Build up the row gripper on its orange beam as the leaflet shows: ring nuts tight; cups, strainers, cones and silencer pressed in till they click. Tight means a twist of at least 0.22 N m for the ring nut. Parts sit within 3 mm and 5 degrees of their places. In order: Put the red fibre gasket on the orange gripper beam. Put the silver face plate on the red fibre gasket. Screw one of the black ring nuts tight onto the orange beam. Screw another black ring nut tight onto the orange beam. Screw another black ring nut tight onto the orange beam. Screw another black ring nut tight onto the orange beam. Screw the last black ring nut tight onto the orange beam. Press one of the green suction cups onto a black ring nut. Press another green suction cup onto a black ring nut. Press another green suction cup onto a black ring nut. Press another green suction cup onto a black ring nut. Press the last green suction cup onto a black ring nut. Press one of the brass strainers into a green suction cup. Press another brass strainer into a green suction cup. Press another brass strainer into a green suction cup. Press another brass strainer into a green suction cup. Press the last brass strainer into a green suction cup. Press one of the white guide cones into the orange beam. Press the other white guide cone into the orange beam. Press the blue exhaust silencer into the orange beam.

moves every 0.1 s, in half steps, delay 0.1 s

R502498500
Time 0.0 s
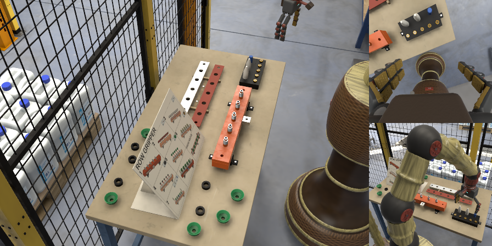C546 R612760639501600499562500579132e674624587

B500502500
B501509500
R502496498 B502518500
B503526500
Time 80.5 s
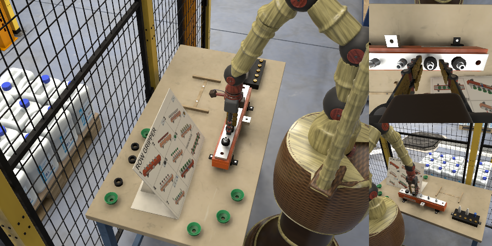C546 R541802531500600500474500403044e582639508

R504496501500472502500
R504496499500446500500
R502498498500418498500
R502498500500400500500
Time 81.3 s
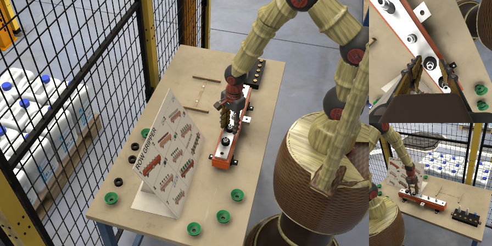C546 R541802531500600500572500431044e583638508

R502498500500388498500
R502498500500390500500
R502498500500390500500
R504496501502388500500
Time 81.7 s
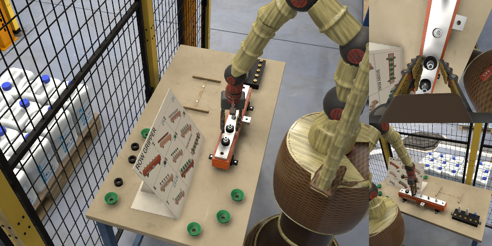C546 R541802531500600500600500504044e583639508

R504496501502388500500
R504496501500390500500
R502498500500390498500
R502498502502388500500
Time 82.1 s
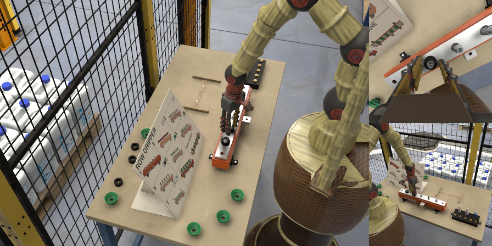C546 R541802531500600500566500575044e583638508

R502498500502388500500
R504496501500388500500
R504496501500388498500
R502498500502390500500
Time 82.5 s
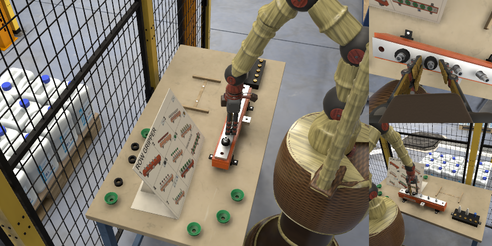C546 R541802531500600500490500600044e583638508

R502498500502390500500
R502496500500388500500
R502496500500388500500
R502498500502388500500
